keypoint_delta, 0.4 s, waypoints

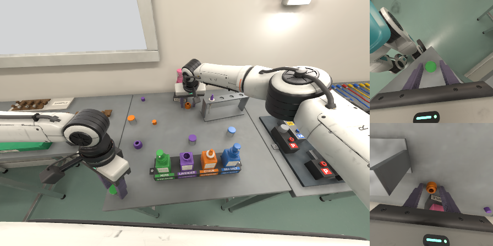R 17 465 520, -4 93 35, -99 0 -11, 54. L -225 452 98, -12 97 -23, -89 0 46, 54. Base. Camera 483, 0 77 64, 100 0 0

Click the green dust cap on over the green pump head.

R500500500469500497531500503 L500500500531500484467500517 B500500500
